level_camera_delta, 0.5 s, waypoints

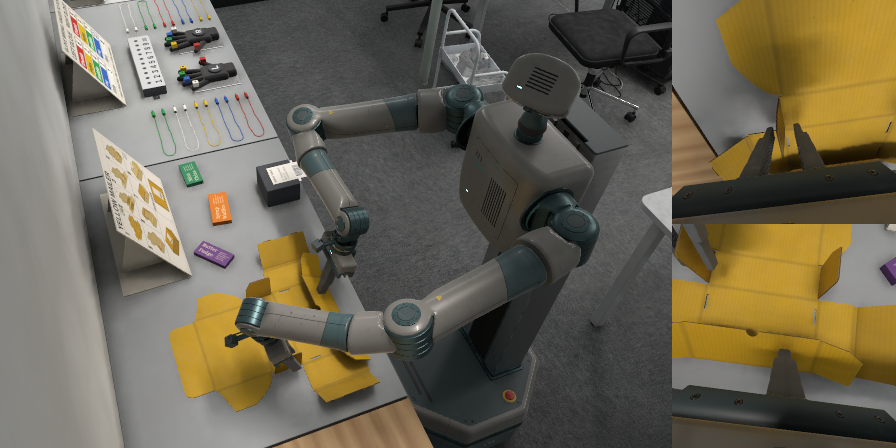R 18 1389 985, -27 96 -12, -39 1 92, 0. L -54 1383 763, 31 94 13, -39 0 92, 36. Base. Camera 1427, 3 75 66, 100 -4 0

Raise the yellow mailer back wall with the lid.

R500509501501500498500 L498501500500500501500 B500500500
